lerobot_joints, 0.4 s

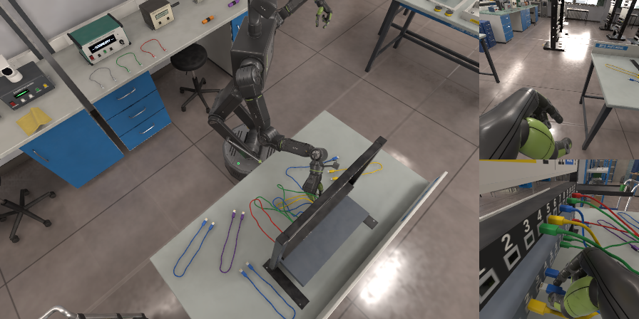R joints 24 25 17 80 -32 -83 107, 480 -632 103, 48 -38 -79, -54 -84 8, 2, tips 15 34 124, 16 59 126, 7 45 63, -11 43 56, -22 42 51. L joints -4 55 47 103 103 -101 10, 333 419 286, -11 -63 -77, -99 17 1, 14, tips 15 -26 124, 15 -67 125, 6 -44 74, -10 -40 66, -21 -39 60. Torso joints 449. Base. Camera 304 -1152 1322, -18 47 -87, 96 26 -6
{"right_j1.pos": 23.8, "right_j2.pos": 25.0, "right_j3.pos": 17.4, "right_j4.pos": 80.4, "right_j5.pos": -32.1, "right_j6.pos": -83.3, "right_j7.pos": 106.7, "right_grip.pos": 3, "right_thumb_x.pos": 15.2, "right_thumb_y.pos": 34.3, "right_thumb_z.pos": 124.2, "right_index_x.pos": 15.9, "right_index_y.pos": 58.9, "right_index_z.pos": 125.8, "right_middle_x.pos": 6.7, "right_middle_y.pos": 44.6, "right_middle_z.pos": 63.0, "right_ring_x.pos": -10.6, "right_ring_y.pos": 43.4, "right_ring_z.pos": 56.2, "right_little_x.pos": -22.3, "right_little_y.pos": 41.9, "right_little_z.pos": 51.4, "left_j1.pos": -3.5, "left_j2.pos": 55.4, "left_j3.pos": 47.0, "left_j4.pos": 103.2, "left_j5.pos": 102.7, "left_j6.pos": -101.1, "left_j7.pos": 10.3, "left_grip.pos": 15, "left_thumb_x.pos": 14.8, "left_thumb_y.pos": -26.2, "left_thumb_z.pos": 124.3, "left_index_x.pos": 15.2, "left_index_y.pos": -66.7, "left_index_z.pos": 125.1, "left_middle_x.pos": 6.1, "left_middle_y.pos": -43.6, "left_middle_z.pos": 74.5, "left_ring_x.pos": -9.7, "left_ring_y.pos": -40.2, "left_ring_z.pos": 66.3, "left_little_x.pos": -21.4, "left_little_y.pos": -39.0, "left_little_z.pos": 59.7, "t1.pos": 449.3, "forward.pos": 0.0, "left.pos": 0.0, "turn_left.pos": 0.0}

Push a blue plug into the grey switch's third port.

{"right_j1.pos": 23.8, "right_j2.pos": 25.0, "right_j3.pos": 17.4, "right_j4.pos": 79.9, "right_j5.pos": -32.2, "right_j6.pos": -82.9, "right_j7.pos": 106.9, "right_grip.pos": 0, "right_thumb_x.pos": 15.5, "right_thumb_y.pos": 42.2, "right_thumb_z.pos": 122.0, "right_index_x.pos": 17.1, "right_index_y.pos": 50.7, "right_index_z.pos": 123.4, "right_middle_x.pos": 6.6, "right_middle_y.pos": 44.7, "right_middle_z.pos": 63.0, "right_ring_x.pos": -10.7, "right_ring_y.pos": 43.6, "right_ring_z.pos": 55.9, "right_little_x.pos": -21.9, "right_little_y.pos": 41.8, "right_little_z.pos": 51.6, "left_j1.pos": -3.5, "left_j2.pos": 55.4, "left_j3.pos": 47.0, "left_j4.pos": 103.2, "left_j5.pos": 102.7, "left_j6.pos": -101.1, "left_j7.pos": 10.3, "left_grip.pos": 15, "left_thumb_x.pos": 14.6, "left_thumb_y.pos": -25.5, "left_thumb_z.pos": 123.9, "left_index_x.pos": 14.5, "left_index_y.pos": -66.6, "left_index_z.pos": 125.1, "left_middle_x.pos": 5.9, "left_middle_y.pos": -43.5, "left_middle_z.pos": 74.0, "left_ring_x.pos": -9.7, "left_ring_y.pos": -40.4, "left_ring_z.pos": 65.6, "left_little_x.pos": -21.1, "left_little_y.pos": -38.8, "left_little_z.pos": 59.0, "t1.pos": 449.3, "forward.pos": 0.0, "left.pos": 0.0, "turn_left.pos": 0.0}
